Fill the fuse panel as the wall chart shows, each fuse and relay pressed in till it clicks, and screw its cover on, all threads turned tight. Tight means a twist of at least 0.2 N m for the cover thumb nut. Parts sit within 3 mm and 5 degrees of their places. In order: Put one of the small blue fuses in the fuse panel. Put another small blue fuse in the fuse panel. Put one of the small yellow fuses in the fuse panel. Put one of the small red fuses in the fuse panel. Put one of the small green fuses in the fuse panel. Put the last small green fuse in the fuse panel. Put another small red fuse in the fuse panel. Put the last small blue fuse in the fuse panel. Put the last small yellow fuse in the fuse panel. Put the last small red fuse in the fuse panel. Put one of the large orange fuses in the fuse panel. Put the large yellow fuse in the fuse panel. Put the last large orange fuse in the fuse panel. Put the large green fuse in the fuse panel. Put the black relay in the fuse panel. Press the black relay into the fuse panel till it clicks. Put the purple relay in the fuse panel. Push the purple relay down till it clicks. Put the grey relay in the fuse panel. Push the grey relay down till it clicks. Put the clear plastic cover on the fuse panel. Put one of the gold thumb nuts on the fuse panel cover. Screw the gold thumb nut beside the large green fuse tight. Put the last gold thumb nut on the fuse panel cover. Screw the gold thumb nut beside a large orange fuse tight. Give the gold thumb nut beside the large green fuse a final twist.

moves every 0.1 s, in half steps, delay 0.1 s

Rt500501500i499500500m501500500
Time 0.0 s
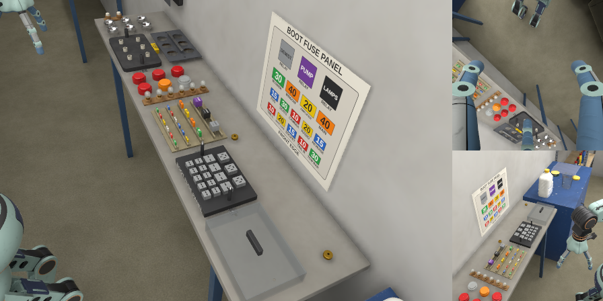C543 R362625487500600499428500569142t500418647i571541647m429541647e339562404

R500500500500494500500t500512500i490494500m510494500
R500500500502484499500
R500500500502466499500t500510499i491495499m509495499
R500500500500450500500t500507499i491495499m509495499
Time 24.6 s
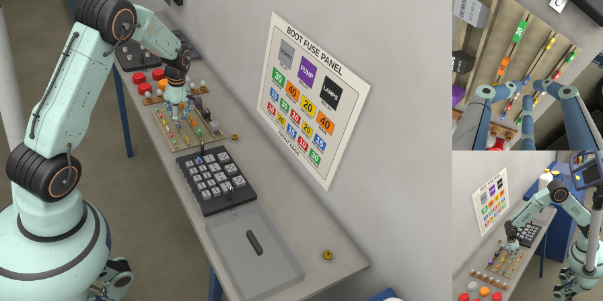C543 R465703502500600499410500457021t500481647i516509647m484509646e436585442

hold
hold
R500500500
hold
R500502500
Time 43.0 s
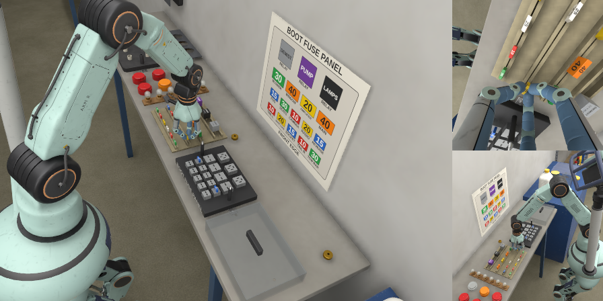C543 R476703484500600501591500542004t500488646i507505645m493506645e438580431

R528432434
R536442413
R538460404497500500500
R541480401
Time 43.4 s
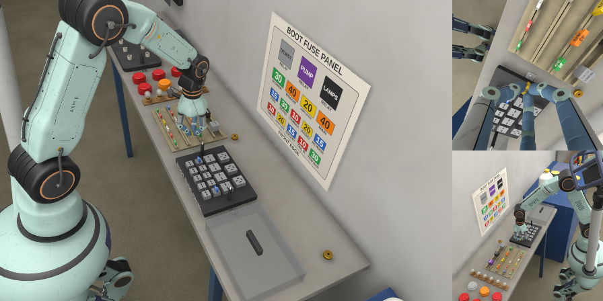C543 R482690469500600501591500542004t500488646i507505645m493505645e434573418

R542496398
R543508394
R543518397
R538532409
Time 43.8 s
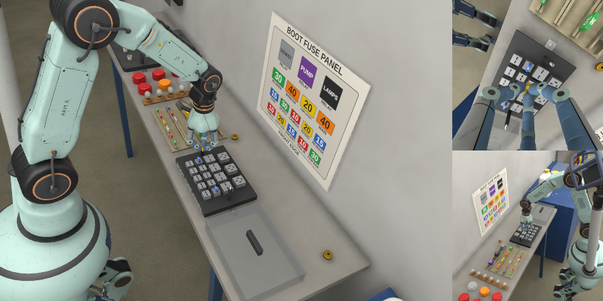C543 R493690444500600501591500542004t500488646i507505645m493505645e436571411

R533542424
R521546450
R509540477
R503528492
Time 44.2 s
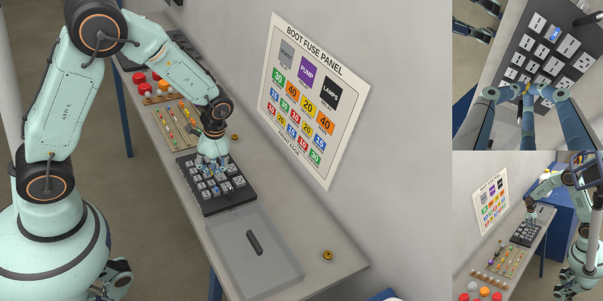C543 R498698433500600501591500542004t500488646i507505645m493505645e442574409

R500518497
hold
hold
hold
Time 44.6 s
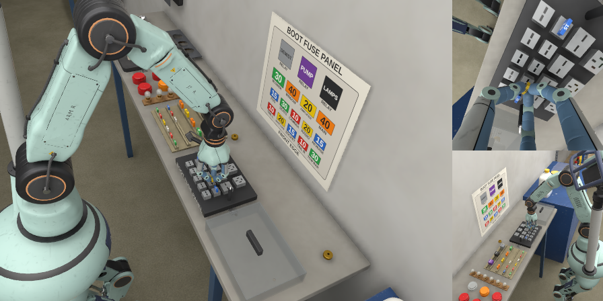C543 R498701432500600500591500542004t500488646i507505645m493505645e443574410

R500502503t500513493i487490491m513490491
R500506503t500522486i477484480m523484480
R500508500t500528481i471482473m529482472
R500508500
